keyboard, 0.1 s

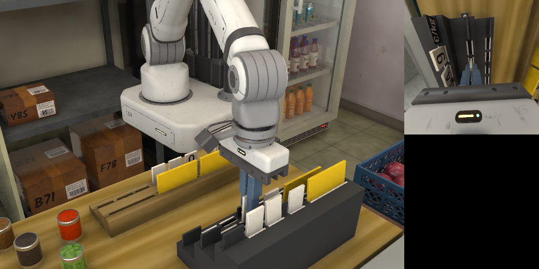R 78 442 563, 0 100 0, -60 0 80, 4. Base. Camera 558, 0 49 87, 100 1 0

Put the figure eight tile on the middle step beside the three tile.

> f5 x4
